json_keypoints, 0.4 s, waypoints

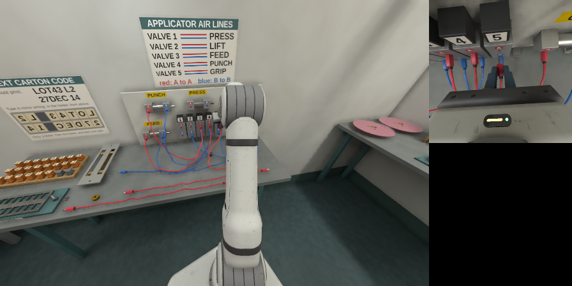R 661 -302 147, 47 -14 -87, -29 -96 -1, 15. Base. Head -29 37. Camera -1 108 601, 70 -39 -60, -49 -87 0
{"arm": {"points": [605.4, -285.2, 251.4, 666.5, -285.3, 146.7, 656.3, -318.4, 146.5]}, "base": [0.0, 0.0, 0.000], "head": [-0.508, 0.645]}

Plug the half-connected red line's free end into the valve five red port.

{"arm": {"points": [613.3, -287.8, 250.6, 671.0, -295.4, 145.2, 664.8, -314.9, 145.2]}, "base": [-0.1, 0.0, 0.000]}
